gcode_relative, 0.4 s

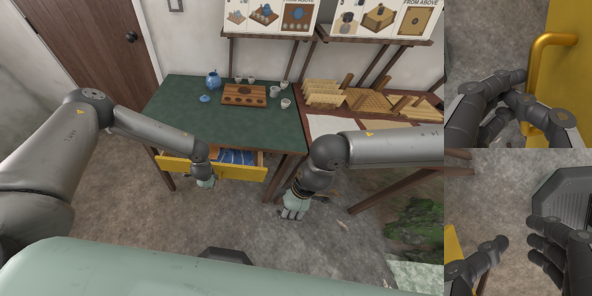R 348 -190 802, 1 0 -100, -100 -1 -1, 20, tips 0 -20 145, 23 18 147, 0 18 146, -23 18 147. L 475 117 688, 31 0 -95, 95 0 31, 0, tips 0 -7 138, 23 1 144, 0 -15 150, -23 2 145. Base. Camera 127 9 1382, 62 8 -78, 13 -99 0

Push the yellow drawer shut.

T1 G91 G1 X0.0 Y0.0 Z0.0 A0.0 B0.0 C0.0 S20.1
T2 G91 G1 X31.8 Y0.0 Z0.3
